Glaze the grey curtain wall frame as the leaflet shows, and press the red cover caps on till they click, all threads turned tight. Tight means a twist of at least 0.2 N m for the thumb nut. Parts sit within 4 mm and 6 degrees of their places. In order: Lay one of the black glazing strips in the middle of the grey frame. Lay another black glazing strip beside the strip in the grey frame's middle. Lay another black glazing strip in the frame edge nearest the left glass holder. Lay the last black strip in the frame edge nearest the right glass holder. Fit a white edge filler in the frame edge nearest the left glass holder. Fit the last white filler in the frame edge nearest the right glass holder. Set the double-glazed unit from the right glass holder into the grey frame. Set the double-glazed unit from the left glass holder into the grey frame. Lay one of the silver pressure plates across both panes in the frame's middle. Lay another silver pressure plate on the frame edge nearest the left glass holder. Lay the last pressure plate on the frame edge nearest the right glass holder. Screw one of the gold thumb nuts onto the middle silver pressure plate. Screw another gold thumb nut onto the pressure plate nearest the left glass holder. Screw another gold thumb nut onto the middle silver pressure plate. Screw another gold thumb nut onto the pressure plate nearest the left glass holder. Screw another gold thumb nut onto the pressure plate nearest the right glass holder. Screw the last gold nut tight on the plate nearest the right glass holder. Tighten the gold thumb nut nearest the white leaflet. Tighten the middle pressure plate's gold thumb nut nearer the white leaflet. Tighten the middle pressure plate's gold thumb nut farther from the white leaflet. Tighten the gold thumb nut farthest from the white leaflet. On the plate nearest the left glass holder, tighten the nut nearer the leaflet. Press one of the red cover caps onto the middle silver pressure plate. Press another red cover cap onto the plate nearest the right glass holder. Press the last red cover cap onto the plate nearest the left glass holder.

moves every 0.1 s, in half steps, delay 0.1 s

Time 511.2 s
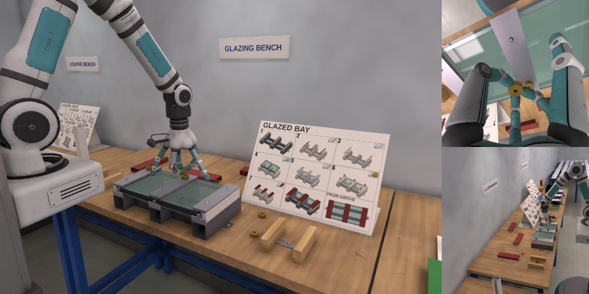C517 R466595488499600500530500595021t500481632i589471645m511515632r490515632l400467640e418455442

R471498472500484500500
R462498463500464500500
R460498463500446500500
R459500462500436500500
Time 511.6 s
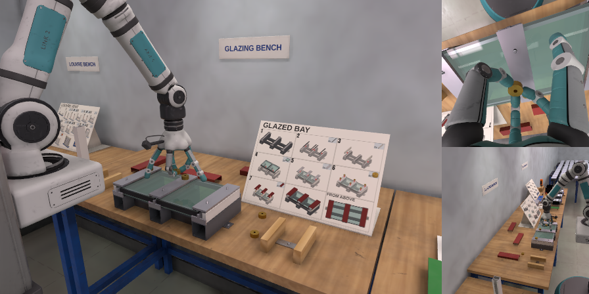C517 R461595484499600500517500599021t500481632i589471645m511515632r490515632l400467640e414453439

R460502464500438500500t500506497m497495497r501496498
R469508472500454500500t500506496r502496498
R480516481500472500500m496494496r502495497
R492512489t500506496r503496497
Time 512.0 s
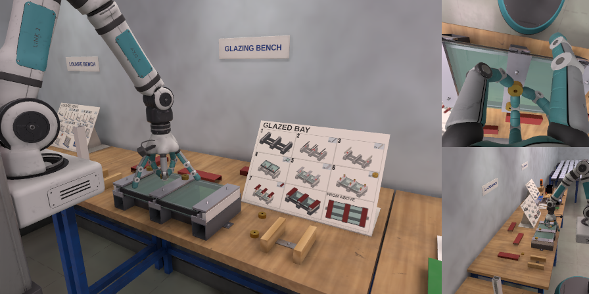C517 R453596477500600500475500597021t500482632i589471645m511515632r489514632l400467640e409451435

Rt500504497m498496497r502497498
R501498498
R500498500500500500500
hold
